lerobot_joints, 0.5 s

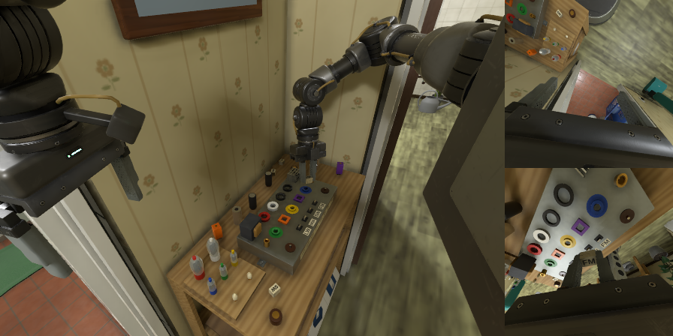R joints 92 78 -122 109 -59 6 -7, 337 -472 155, -10 25 -96, -81 -58 -7, 26. L joints 121 3 -111 78 -78 35 163, 558 62 453, 0 0 -100, 0 100 0, 110. Torso joints 875. Base. Camera 308 203 671, 26 -77 -58, -96 -28 -6
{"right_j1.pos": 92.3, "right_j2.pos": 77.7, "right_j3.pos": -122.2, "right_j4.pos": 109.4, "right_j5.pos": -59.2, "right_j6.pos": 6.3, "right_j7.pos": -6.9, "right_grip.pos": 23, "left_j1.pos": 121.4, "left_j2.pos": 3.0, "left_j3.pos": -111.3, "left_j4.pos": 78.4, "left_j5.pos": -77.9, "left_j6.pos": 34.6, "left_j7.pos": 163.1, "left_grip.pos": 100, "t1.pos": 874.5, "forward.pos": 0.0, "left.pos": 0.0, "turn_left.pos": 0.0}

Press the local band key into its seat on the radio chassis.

{"right_j1.pos": 83.5, "right_j2.pos": 71.5, "right_j3.pos": -125.6, "right_j4.pos": 106.6, "right_j5.pos": -54.0, "right_j6.pos": 1.5, "right_j7.pos": -39.1, "right_grip.pos": 0, "left_j1.pos": 121.5, "left_j2.pos": 3.1, "left_j3.pos": -111.1, "left_j4.pos": 78.6, "left_j5.pos": -77.9, "left_j6.pos": 34.5, "left_j7.pos": 163.3, "left_grip.pos": 100, "t1.pos": 874.5, "forward.pos": 0.0, "left.pos": 0.0, "turn_left.pos": 0.0}
